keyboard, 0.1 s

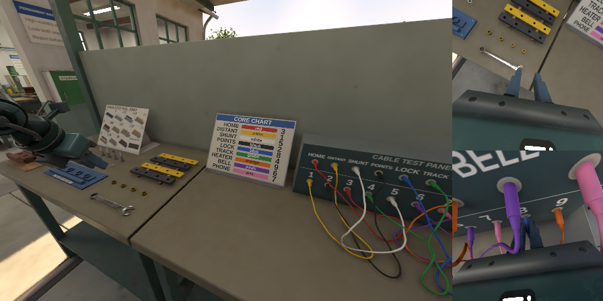R 739 380 321, 25 77 59, 92 -1 -39, 11. L -355 222 375, 8 81 58, 99 -1 -13, 26. Base. Camera 465, 0 43 90, 100 0 0

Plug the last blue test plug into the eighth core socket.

R> d2 w2 x10
